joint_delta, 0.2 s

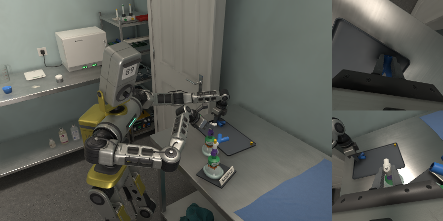R joints 79 -11 -79 87 -144 71 56, 448 245 183, 58 53 -62, 67 -74 -1, 19. L joints 54 53 -34 52 50 -105 -42, 450 554 20, -18 10 -98, 46 89 0, 21. Torso joints 451. Base. Camera 581 -961 981, -26 82 -51, 96 28 -3

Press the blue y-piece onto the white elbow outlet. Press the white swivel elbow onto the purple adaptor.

R492498495490503495497481 L503498499493498502497480
